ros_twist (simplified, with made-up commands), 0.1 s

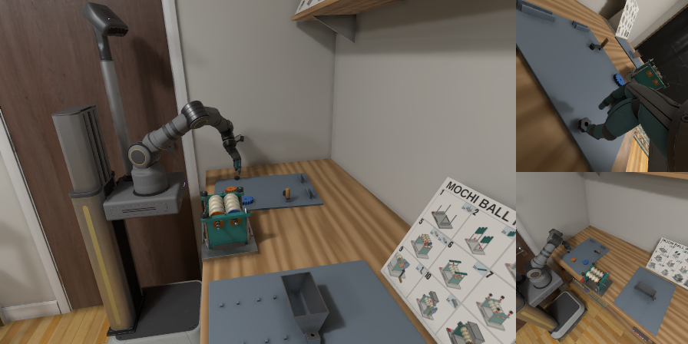R 428 138 879, 0 -1 -100, 23 -97 0, 21, tips 13 16 104, 12 63 105, 6 37 62. Base. Camera 379 -1202 1391, 10 93 -37, 99 -13 -5

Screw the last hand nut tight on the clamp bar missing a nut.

twist: {linear: {x: -0.002, y: 0.003, z: -0.007}, angular: {x: 0.00, y: 0.00, z: 0.00}}
gripper: {position: 0.021}
thumb: {thumb_x: 0.000, thumb_y: 0.000, thumb_z: 0.000}
index: {index_x: 0.000, index_y: 0.000, index_z: 0.000}
middle: {middle_x: 0.000, middle_y: 0.000, middle_z: 0.000}
cmd_vel: {linear: {x: 0.000, y: 0.000}, angular: {z: 0.00}}
